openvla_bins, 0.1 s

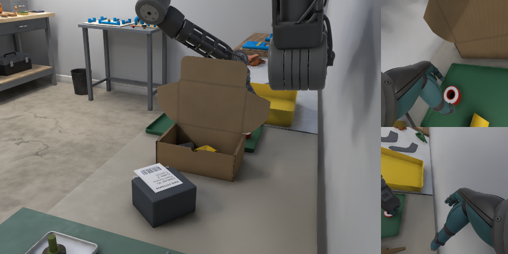R 332 -177 989, -15 93 34, 77 -10 63, 96, tips 15 -12 123, 21 106 124, 4 106 125, -13 107 122. L 196 -15 1226, -5 91 41, -52 -37 77, 46, tips 15 -5 124, 15 -90 126, 7 -43 74, -10 -40 66. Base. Camera 1330, 4 -91 -40

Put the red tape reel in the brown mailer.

128 128 128 128 128 128 255 128 128 128 128 128 128 128 128 128 128 128 128 128 134 132 128 128 128 106 128 127 128 128 128 128 128 128 128 128 128 128 128 128 128
